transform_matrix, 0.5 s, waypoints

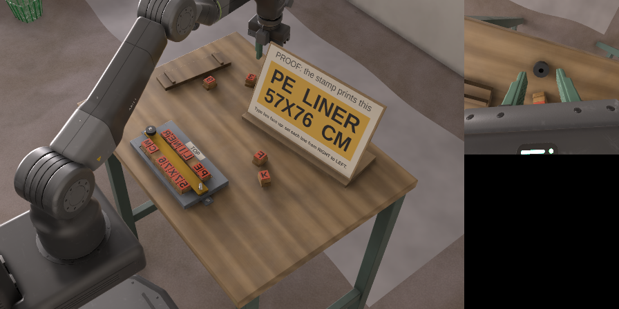R 780 205 47, 0 0 -100, 35 -94 0, 44. Base. Camera -72 -790 1114, 39 53 -75, 81 -59 0
matrix: 0.936 0.353 -0.005 0.780 0.353 -0.936 0.002 0.205 -0.004 -0.004 -1.000 0.047; gripper: 0.044
base: 0.000 0.000 0.000

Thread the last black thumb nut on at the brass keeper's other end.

matrix: 0.936 0.353 -0.005 0.780 0.353 -0.936 0.002 0.206 -0.004 -0.004 -1.000 0.022
